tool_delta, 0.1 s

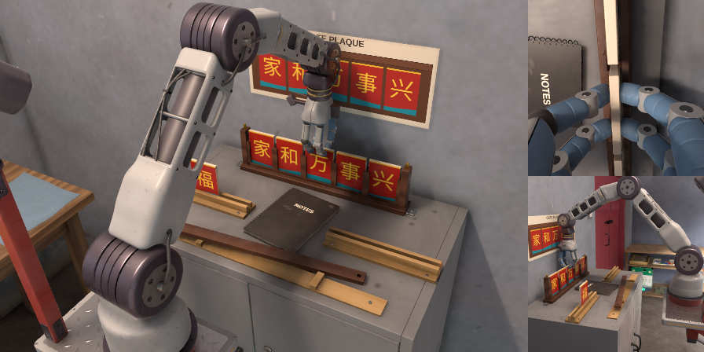R 103 717 1161, -1 100 0, 52 0 85, 2, tips 18 -10 145, 18 9 145, -18 9 145, -18 -9 145. Base. Camera 837, -3 56 82, 100 6 0

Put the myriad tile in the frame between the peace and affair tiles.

R500500498500500500501t500500500i500501500m500501500r500499500 B500500500
